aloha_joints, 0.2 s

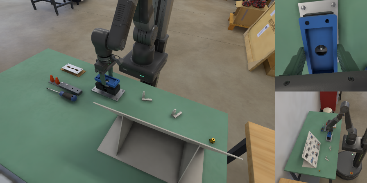R joints -2 28 116 1 36 89, 389 -52 95, 0 1 -100, 100 4 0, 55. Torso joints 506. Base. Camera 852 330 612, -64 -28 -71, -46 88 7
[-0.034, 0.483, 2.031, 0.015, 0.625, 1.557, 0.50, 0.506, 0.000, 0.000, 0.000]

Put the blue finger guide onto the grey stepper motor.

[-0.033, 0.500, 2.032, 0.018, 0.609, 1.552, 0.41, 0.506, 0.000, 0.000, 0.000]
